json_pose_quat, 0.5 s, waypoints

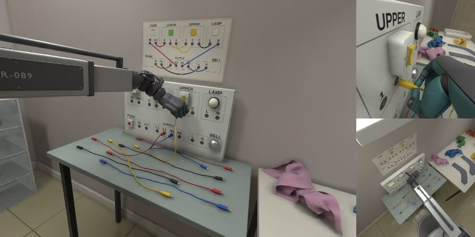R 792 51 980, 53 7 -84, 26 -96 9, 0, tips 18 38 103, 20 53 102, 6 34 83, -8 30 75, -17 31 66. Base. Camera 239 -446 1191, 70 65 -29, 70 -71 8
{"arm": {"position": [0.792, 0.051, 0.980], "rotation": [0.005, 0.950, 0.140, 0.279], "gripper": 0.000, "thumb": [0.018, 0.038, 0.103], "index": [0.020, 0.053, 0.102], "middle": [0.006, 0.034, 0.083], "ring": [-0.008, 0.030, 0.075], "little": [-0.017, 0.031, 0.066]}, "base": [0.000, 0.000, 0.000]}

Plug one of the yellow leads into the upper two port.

{"arm": {"position": [0.800, 0.054, 0.981], "thumb": [0.019, 0.052, 0.096], "index": [0.022, 0.042, 0.095], "middle": [0.007, 0.032, 0.075], "ring": [-0.008, 0.028, 0.068], "little": [-0.016, 0.031, 0.059]}}
